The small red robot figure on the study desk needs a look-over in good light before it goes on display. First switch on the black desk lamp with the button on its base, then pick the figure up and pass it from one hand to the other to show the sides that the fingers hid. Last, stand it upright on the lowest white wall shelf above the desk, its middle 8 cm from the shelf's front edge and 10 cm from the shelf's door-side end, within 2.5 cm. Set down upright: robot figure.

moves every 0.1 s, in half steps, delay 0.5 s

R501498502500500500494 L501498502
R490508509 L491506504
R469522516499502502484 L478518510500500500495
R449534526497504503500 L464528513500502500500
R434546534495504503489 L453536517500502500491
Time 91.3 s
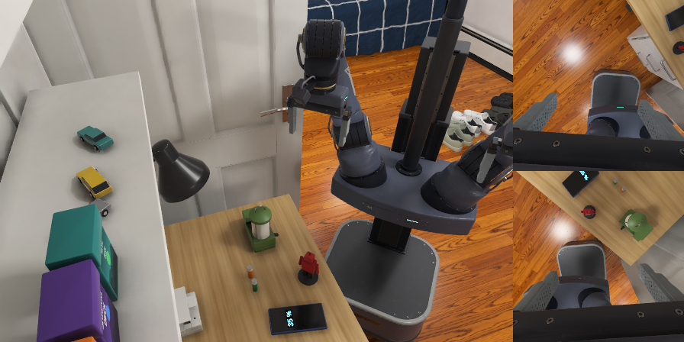C542 R530634424500600500411500545110e542608494 L619634378500600500411500545110e667607431

R427552538495504503500 L444544517
R423554539495504503489 L442546517498502501497
R419558540495504505500 L441548518
R418558542495506505489 L441546520501502502496
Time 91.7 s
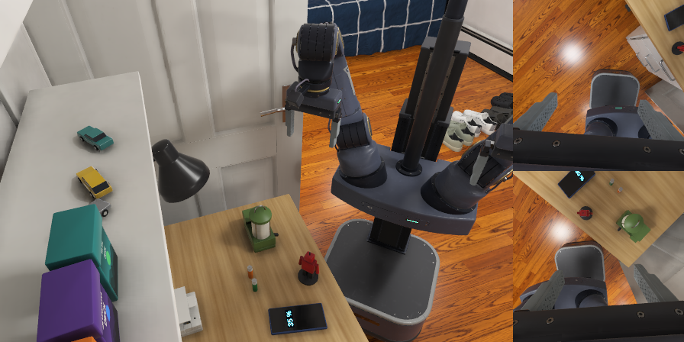C542 R525637426499600499411500546094e541608496 L616637379500600500411500546107e667607431

R418556542495506505500 L441546520
R420556542495504505489 L441546518500502500497
R419558540495504505500 L441548518
R421556539495506505490 L442546517500502500496
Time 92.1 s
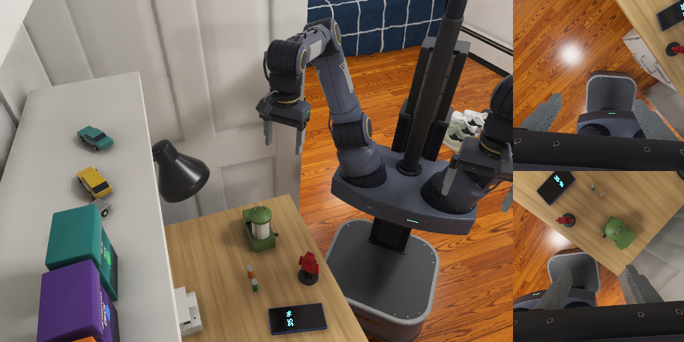C542 R508649434497600496413499549073e541608506 L604647383501600500412501547098e663607430

R419556540495506505500 L441548518501502502500
R419558540495504505489 L441548518499502502496
R421556539495504505500 L442546517
R421556539495506505489 L442546517500502500497
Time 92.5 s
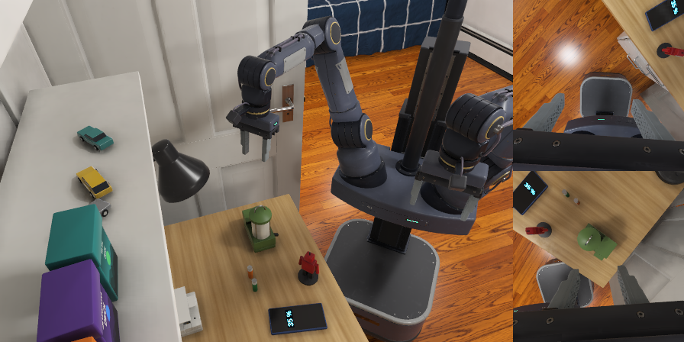C542 R490663443493599492415498552051e541608510 L590657386501600500412501548091e656608428

R418558536495506505500 L441546518
R417558530495504505490 L442546517501502502496
R417558524495504505500 L442546517501504502500
R418560519495506505493 L442546517500502500497
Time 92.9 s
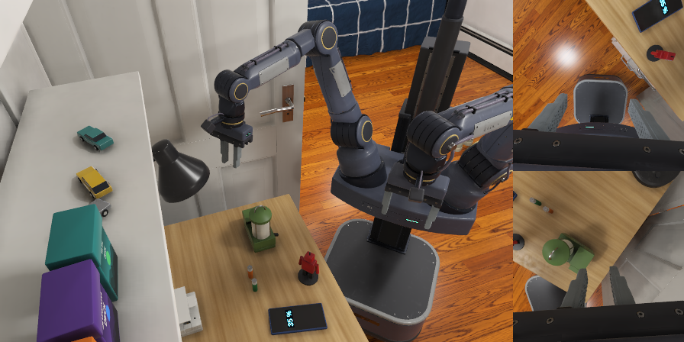C542 R472676451490599489417497555029e538609508 L576668390500600500413500549083e647610426

R418562509493508506500 L442548517498502501500
R415562498492508508500 L442548515499502502496
R417560484487512514500 L442544515501502502500
R416560470480520518500 L442546515500502500497
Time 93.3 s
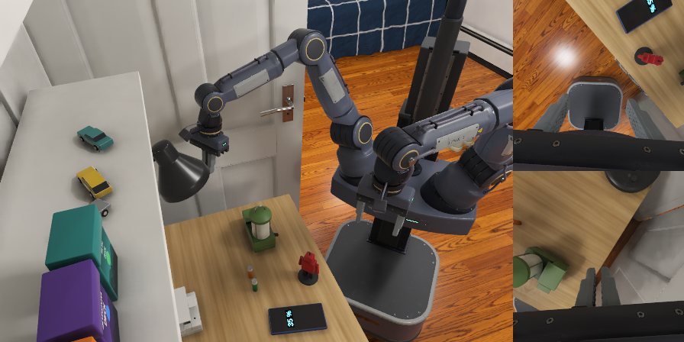C542 R453689458486598486419497559007e530613503 L563679394500600500414500550076e636614424

R420556455476524521500 L442548515
R427550443476522521500 L441546513501502502497
R440542435478520520500 L445542512
R452534436482520517500 L453536508
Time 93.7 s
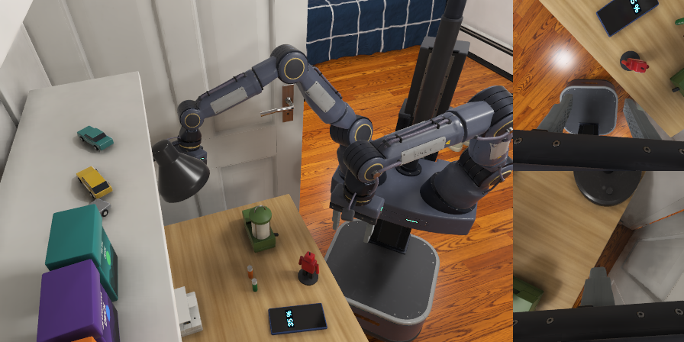C542 R434703460481596482423496564000e517622496 L549690397500600500414500552069e625619423

R466522443485516514500 L464528505
R476512457488510511500 L474518503499502502500
R489506472492506508500 L486510502
hold
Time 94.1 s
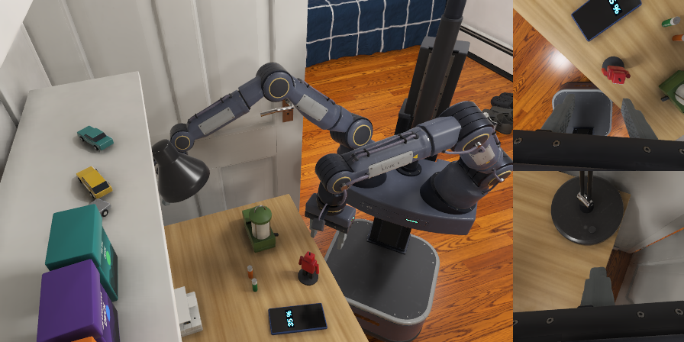C542 R416716450464589472435498576000e507633491 L536700400501600500415500553063e611628422

L502498501500500500500
L502498501
hold
hold
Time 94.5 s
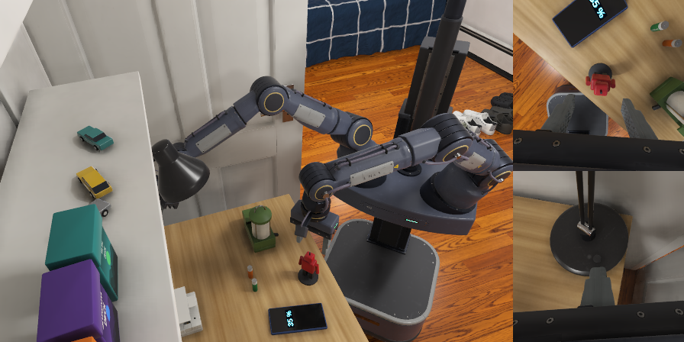C542 R408722439453582468443500582000e503640485 L528706401500600500416500554063e603636423

R502496499
hold
L504496501
hold
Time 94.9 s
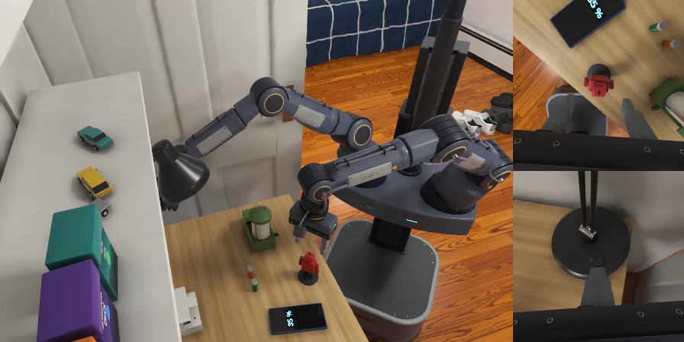C542 R408722439452581467444500583000e503640484 L527707401500600500416500554063e602637423

L504496501
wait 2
R492514494
R480530489
R473540484
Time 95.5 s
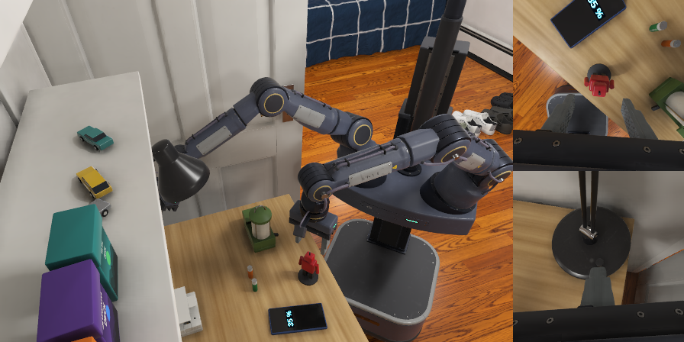C542 R408722438452581467444500583000e503641484 L528706401500600500416500554063e602637423

R473538484500500500500
R478532487
R485522491
R495514497
R500512500
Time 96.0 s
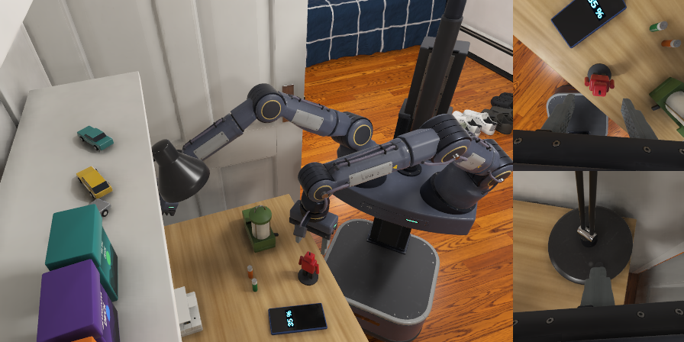C542 R405727437452581467444500583000e500645483 L528706401500600500416500554063e603636423

R502510501
R502508501
R502504501
R502502501
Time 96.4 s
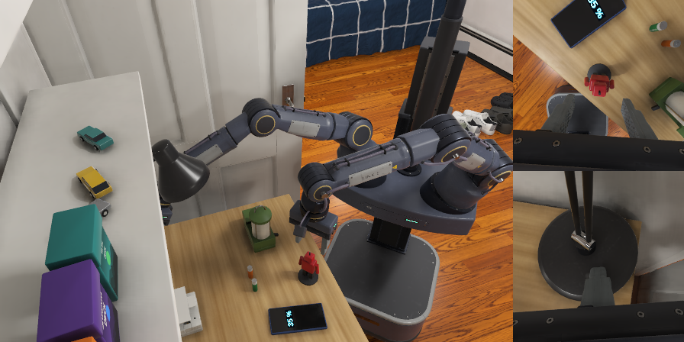C542 R400734434452582467444500583000e496655480 L528706401500600500416500554063e603636423

R502494501
R504484501
R509470504
R512462507
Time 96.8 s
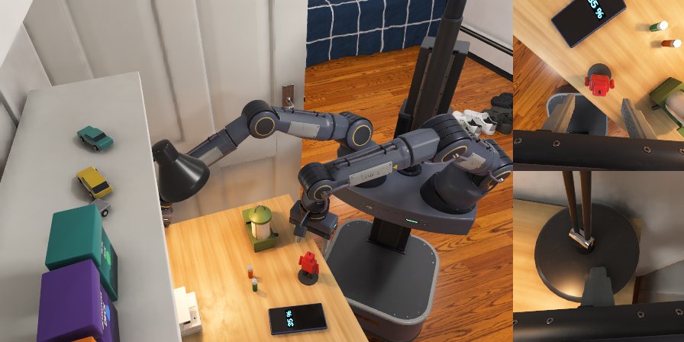C542 R400735434452581467444500583000e496656480 L528706401500600500416500554063e603636423

R510472506
hold
hold
hold
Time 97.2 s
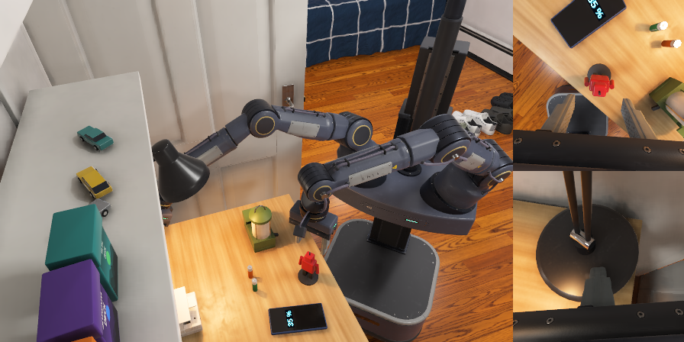C542 R400734434452581467444500583000e496655480 L527706401500600500416500554063e603636423

hold
R503494503
R505492503
hold
hold
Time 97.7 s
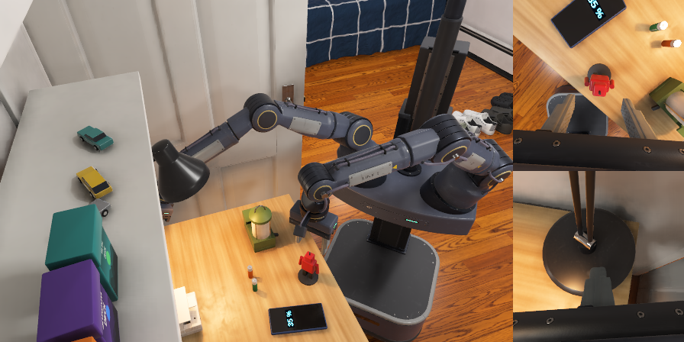C542 R402730435452581467444500583000e498651481 L528706401500600500416500554063e603636423

hold
R523488500501496502500 L502522501500500500493
R548476502501492502500 L502544501500502500486
R568464501499488502500 L502554501
R583458501499486504500 L501552502500502500484
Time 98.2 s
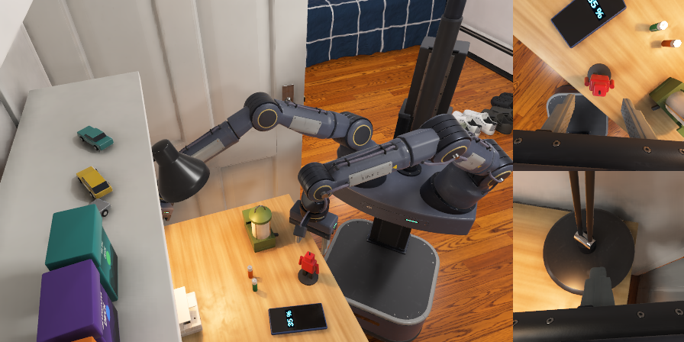C542 R402729435452581467444500583000e498650481 L528706401500600500416500554063e603636423

R589456499501486504500 L502540501
R593454500501484504500 L502524501501500502460
R597452499501482504500 L502512501501500502460
R595452500501484504500 L502502501498500501467
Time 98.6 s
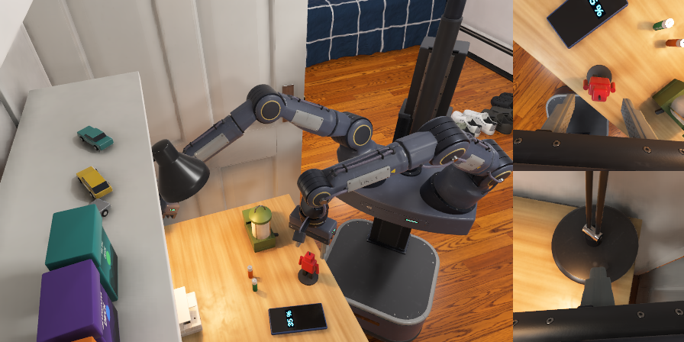C542 R408726435452581465440499580000e500645483 L527712401500600500416500555063e602637422

R596452496499484504500
R593456492499484504500
R593456486501482504500
R594456480501482504500
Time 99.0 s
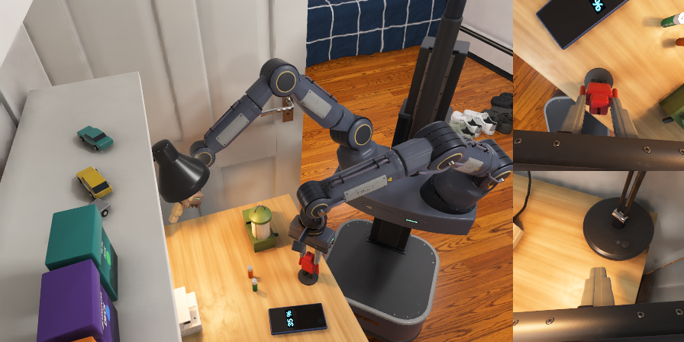C542 R428717435454579460432497573000e511629491 L527720401500600500416500555026e600640421

R593458476501484504500
R591460470501484504514 L502496499500502500500
R584464466501480504506 L502480499501504504500
R575468464499478504510 L500460500502504508500
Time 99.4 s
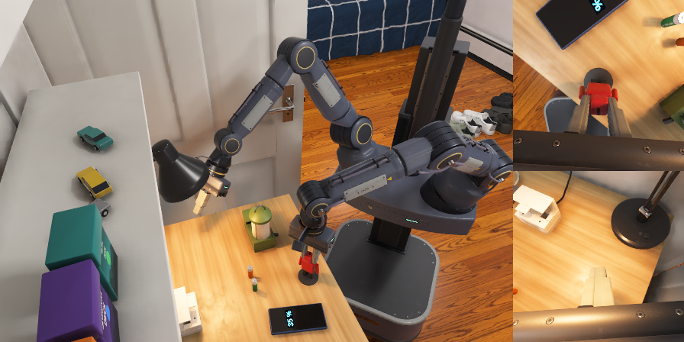C542 R446708434456577455424495565000e524617499 L527720401500600500416500555023e600640422

R568470466500472508500 L498442494503506512500
R561474465501468510513 L498434484506510515500
R557478464500466508500 L498442478508514521500
R554480463500464508521 L498454476509516527500
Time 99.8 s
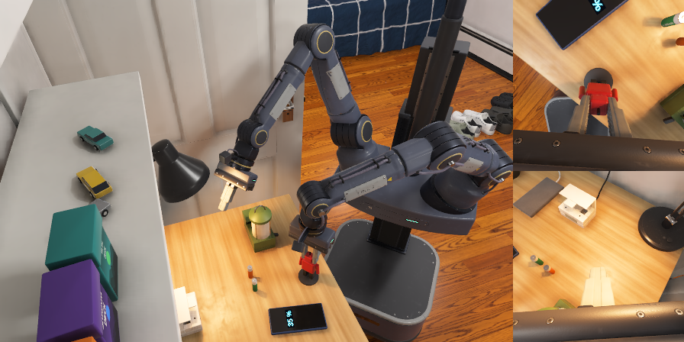C542 R469698428460576449416491553000e536610505 L527720401500600500417500556023e600640421

R552480462501466510500 L495464474509516527500
R552478462501466510506 L495468472509518527500
R553480457500464508500 L496472470511518528500
R551482458500466508507 L498472468511516528500
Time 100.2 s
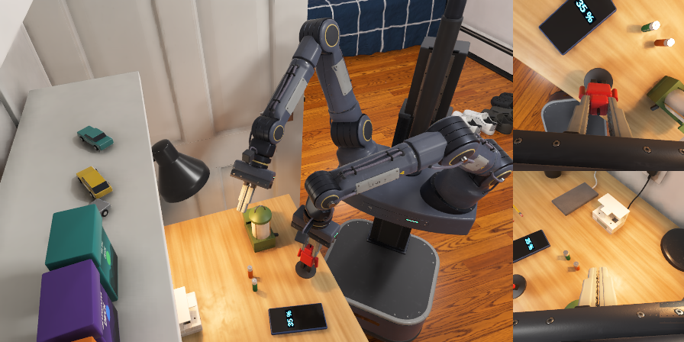C542 R482692420467574441407485534006e540608510 L526708399490599504421490561023e605636420

R550484456499466511500 L495472466510518529500
R549484456499466511506 L496470468510518529500
R546484455501466510500 L498472469511516528500
R546486453500466508507 L498472468510516529500
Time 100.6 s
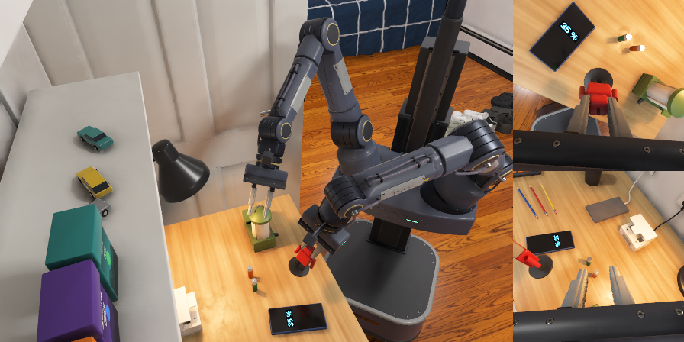C542 R493688411478572435403478508029e540608511 L525700393472595513434471569023e614633412

R544488453500466508500 L498472469509518527500
R542488454501466510505 L498470469509518527500
R537488459498470509500 L501474473509514525500
R533490467500476506500 L502478477508512521500
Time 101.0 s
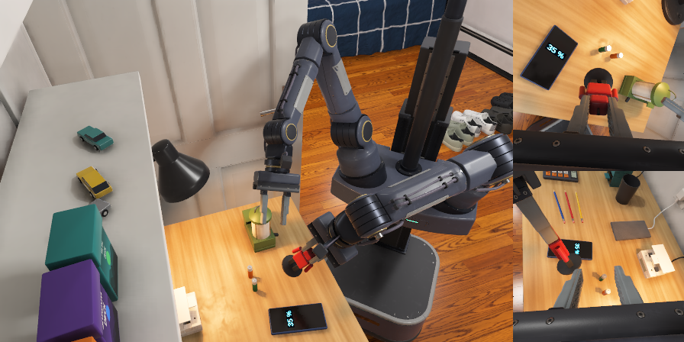C542 R504685401491571430406471483042e538609508 L524694385455585526452452573023e621636403

R524490475499482504500 L502482483506510515500
R518492483499486504500 L501488489505506511500
R511496493 L501494496
R506498498500498500503 L502496499501502502500
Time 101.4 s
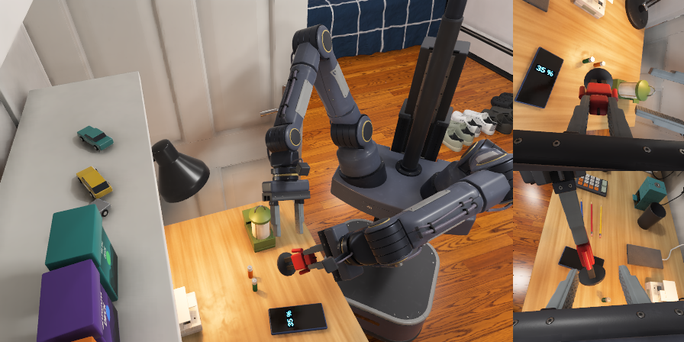C542 R513683391504572430416465459054e534611502 L523689378443573538472439575023e625643396

hold
R501498502
hold
hold
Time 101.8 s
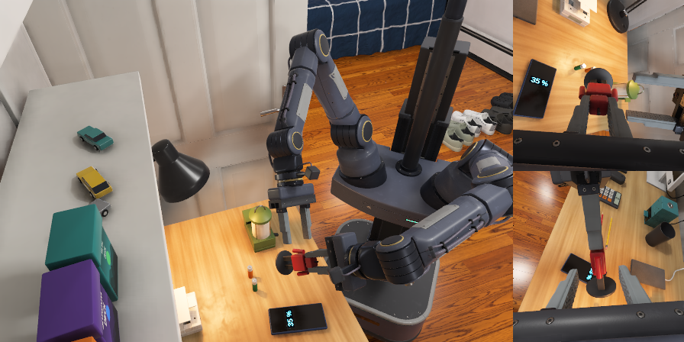C542 R517681386510572431423462449054e532612498 L523686374438565544484434573023e625649392

hold
hold
hold
R501500502 L501498504
hold
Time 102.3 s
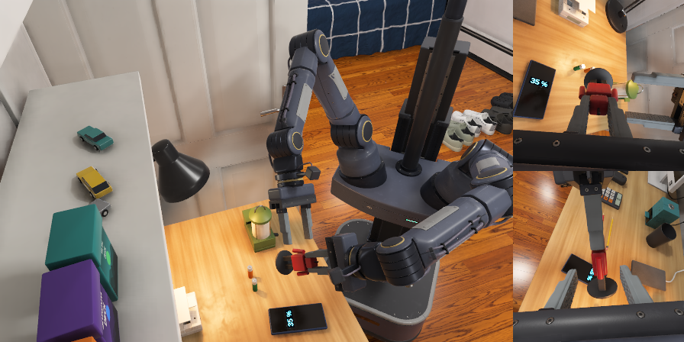C542 R517681386511572431423462449057e531612497 L523685374438564545484434573023e625649392

R502500501
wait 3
R502488501e501490496 L502488501e499494498
R502472501e501474496 L502472501e499478498
R502456501e501462498 L502458501e498464501
R502448501e501458498 L502448501e496460501
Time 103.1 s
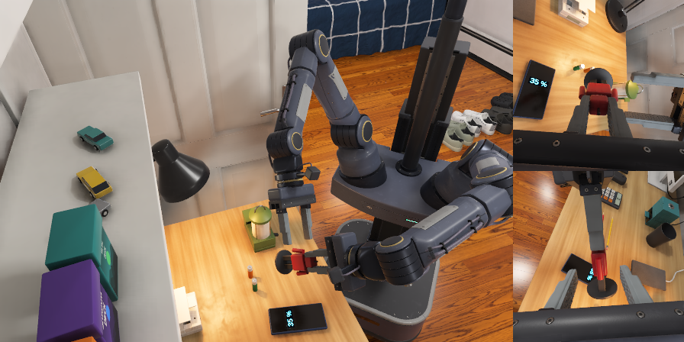C542 R517682386511572431423462449057e531612497 L523685375438564545484434573023e625649392

R502448499e499458498 L501446502e496460501
R502452501e499458498 L501452502e496460501
R502460501e499460496 L502460501e498460501
R502468501e497462495 L502470501e501464498
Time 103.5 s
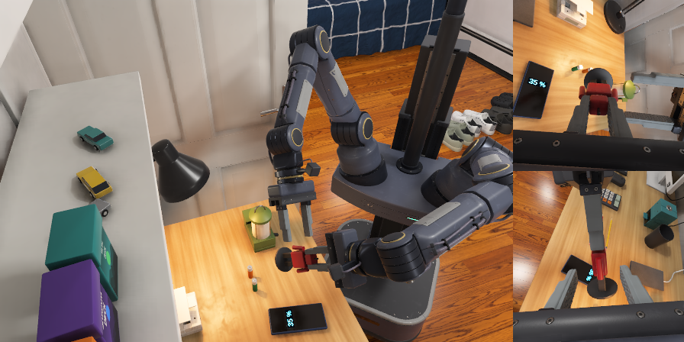C542 R517677386511572431423462449057e532610497 L523681374438564545484434573023e625647392

Re495478495 L502484501e503480495
hold
hold
hold
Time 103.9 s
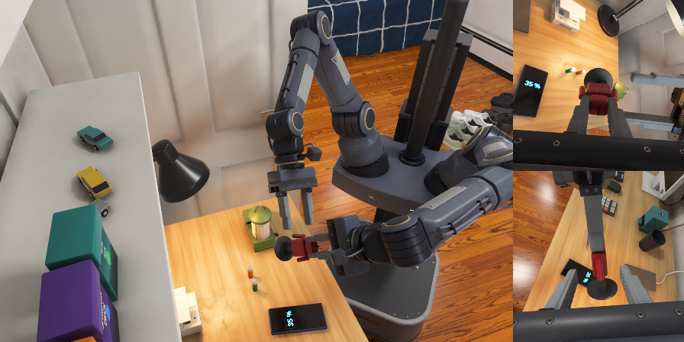C542 R517667386511572431423462449057e532600498 L523671375438565545484434573023e624637392

hold
R504514484499500502496
R506532467499500502492
R506540461
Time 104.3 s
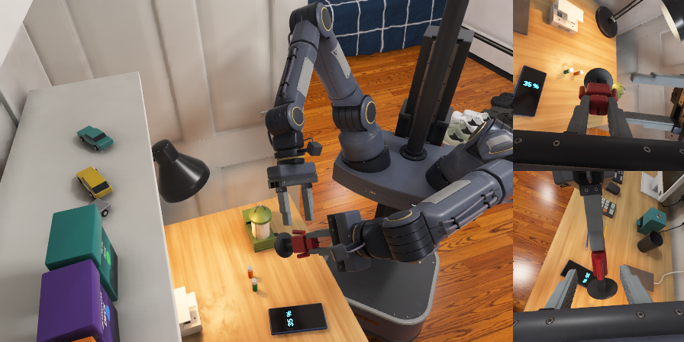C542 R517664386511572431423462449057e532595497 L523668375438564545484434573023e625632391

R507536463500498500491
R507530471499498502500
R505518480
R504508493
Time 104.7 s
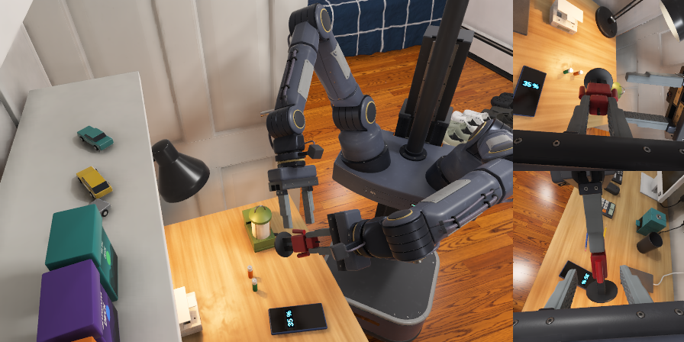C542 R518667383510571431423461449057e531595496 L523668375438564545484434573023e625632392

hold
hold
R502498501500500500460
R502498501500500500460
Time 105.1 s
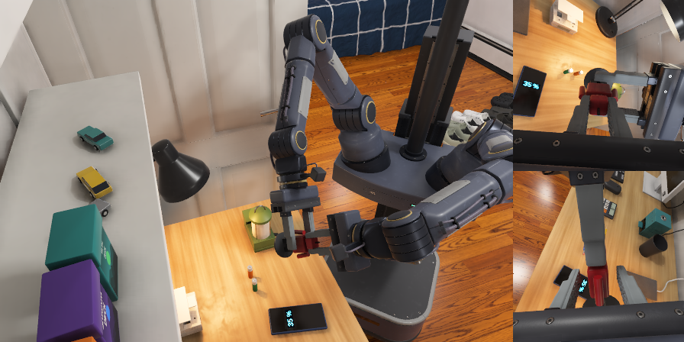C542 R519674376510571431424460448048e527599487 L523668375438564545484434573023e625632392

R502498501500500500460
R502498501500500500460
hold
hold
L502498501500500500525
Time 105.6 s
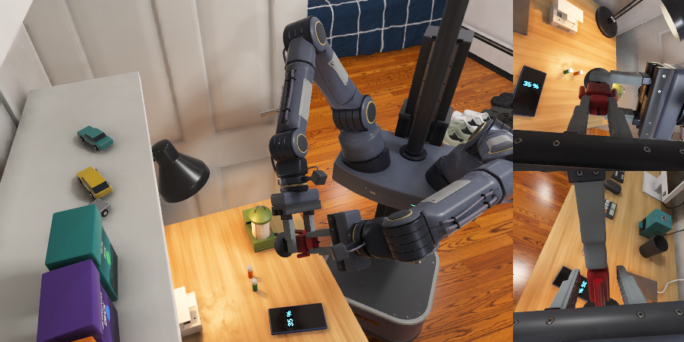C542 R519675375510571430424460448048e527599486 L523668375438564545484434573023e625632392

hold
hold
hold
hold
hold
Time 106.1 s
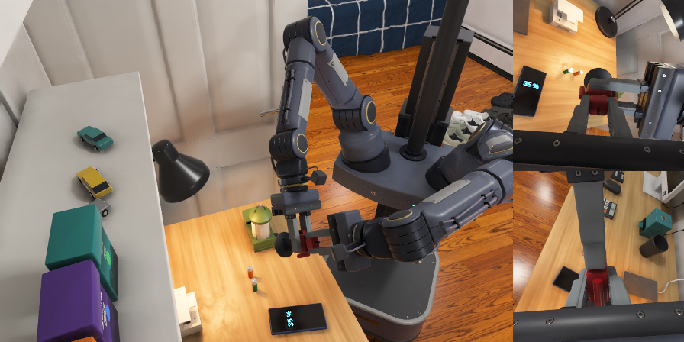C542 R519675375510571430424460448023e527599485 L523668375438564545484434573023e625632392

R500496500 L506496500
R490486494 L522480488
R480472489498502501500 L543462476
R469454485498504501500 L567454470
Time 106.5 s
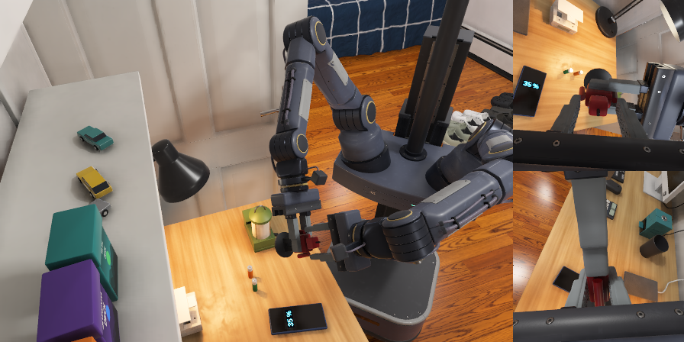C542 R519675375510571431424460448023e527599485 L523668375438564545484434573048e625632392

R461438485496506499500 L584456472
R455424493491512498500 L594470481
R449412501487520497500 L598486489
R449404509483524498500 L590494497
R451404517481528497500 L576496499500500500500
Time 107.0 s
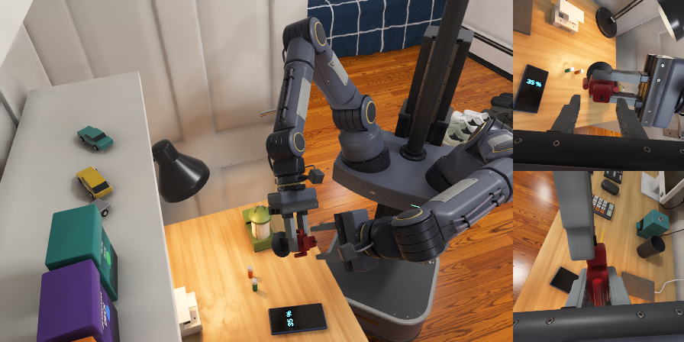C542 R516672373510571430424460449023e527600485 L527664372438564545484434573048e627631391

R450402523478530495500 L560498499
R453404525480530495500 L542500501
R453406525481530497500 L521500503
R451406525481530497500
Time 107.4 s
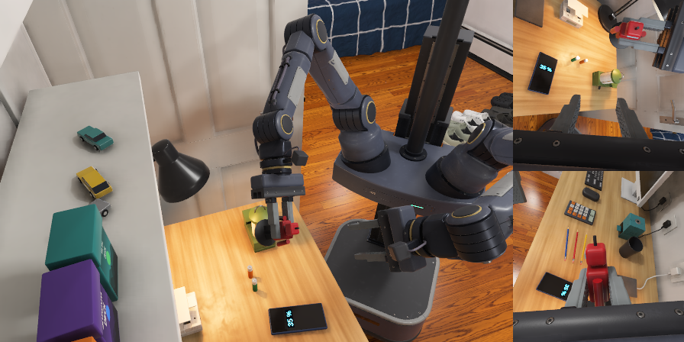C542 R506656371504566425419459459023e528598488 L547658367438564545484434573048e644623390

R451404527481530497500
R453404527481530497500
R453404527479530497500
R450402530479530497500
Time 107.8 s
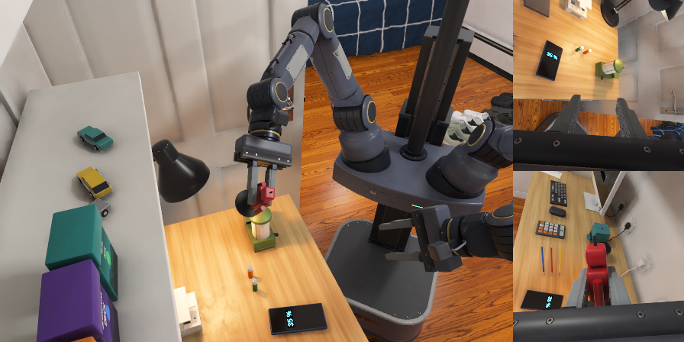C542 R495635376489555417411457484023e533594496 L560657367438564544484434573048e656618391

R448406530481530497500
R447410533481530497500
R441416536479530497500
R432422539479530497500
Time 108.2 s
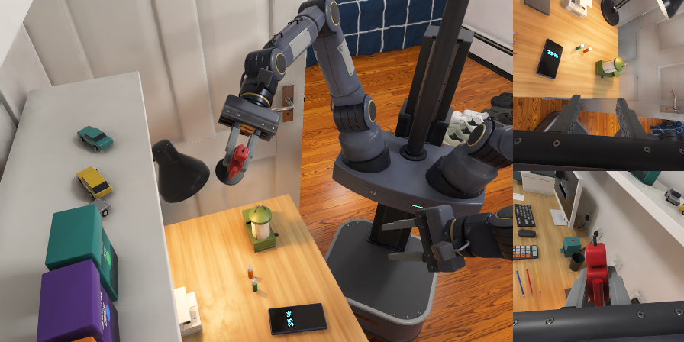C542 R484615381471543415409459510023e538592501 L560658367438564545484434573048e657618392

R422432543480530495500
R417446545481530497500
R411460548481528497500
R410472550482526496500
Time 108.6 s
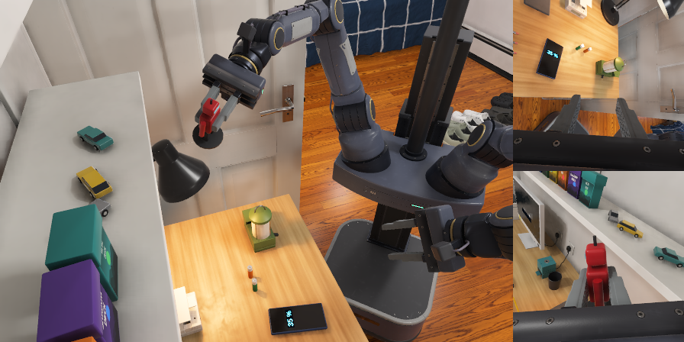C542 R472595387453531418414465536023e540591502 L560658366438564545484434573048e657618391

R406486552483526498500
R405498550483526498500
R407510549483526498500
R411518548482526496500
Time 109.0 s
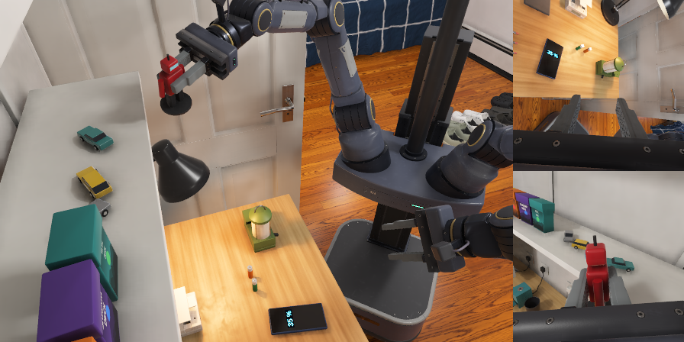C542 R455580396436521427424475560023e540591498 L560658366438564545484434573048e657618391

R420520544483524498500
R433516536487520499500
R450512530491516498500 L502498501
R466508521493510498500
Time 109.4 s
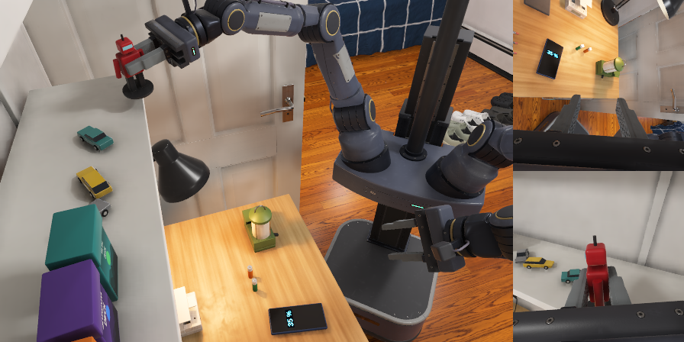C542 R434577407423514438437486576023e535594493 L560658366438564545484434573048e657618391

R485502512
R499498504498502501500
R504498501
hold
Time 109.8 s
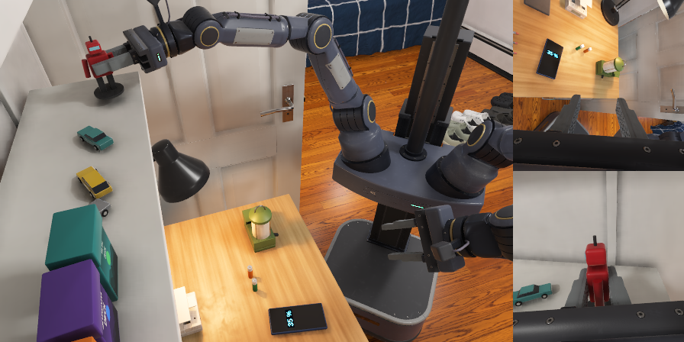C542 R416581416413509451451497587023e530598486 L560658366438564545484434573048e657618392

hold
hold
R502500501
R502504501
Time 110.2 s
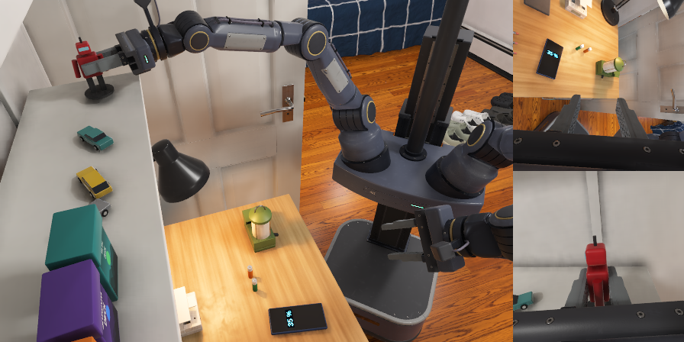C542 R411582419411508455455500589023e528599484 L560657367438565545484434573048e657618392

R503506503
R505506503
R504506501
R504506501
R502506501
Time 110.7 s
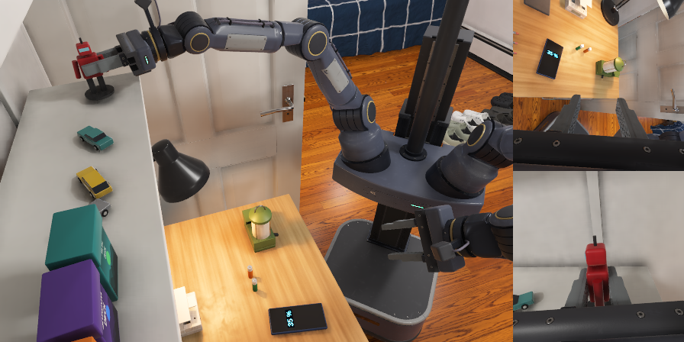C542 R411583418411508455455500589023e528599484 L560657366438564545484434573048e657618392

R502506501
R502498501500500500500
hold
hold
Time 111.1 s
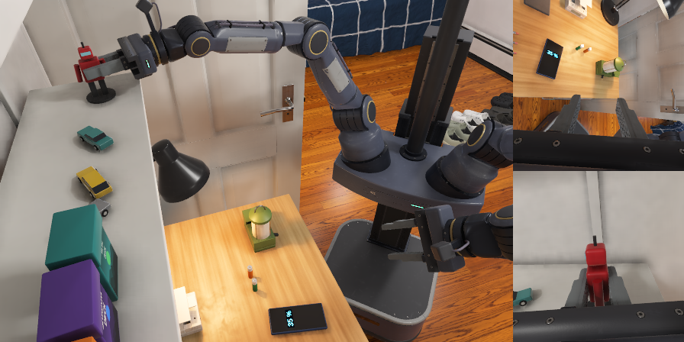C542 R411585419411508455455500589023e529599484 L560657366438564545484434573048e657618392

hold
hold
hold
R503498503500500500533
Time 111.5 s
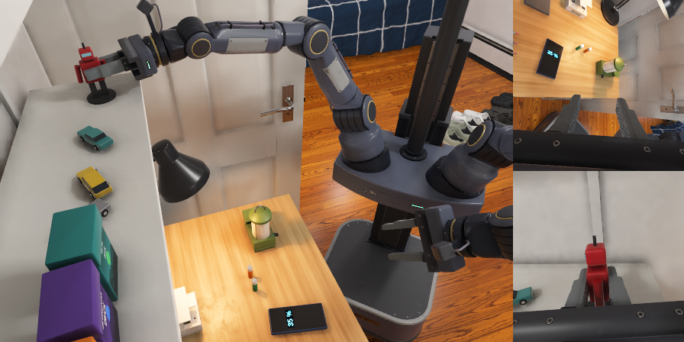C542 R411585418411508455455500589023e529599485 L560658366438564545484434573048e657618391

hold
hold
R502498501
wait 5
R514496507
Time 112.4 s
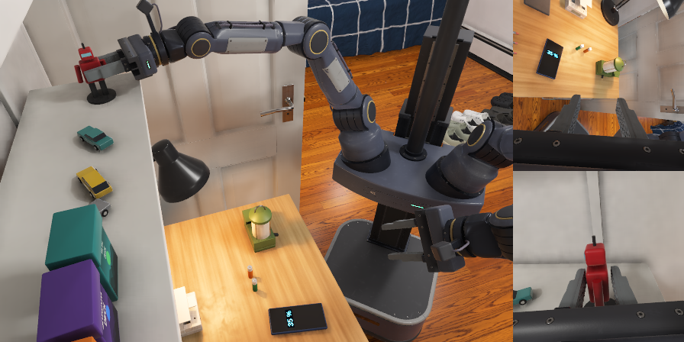C542 R411585419411508455455500589040e529599485 L560657366438564545484434573048e657618392

R529494515
R545488523
R557488528
R566486532
R569486536
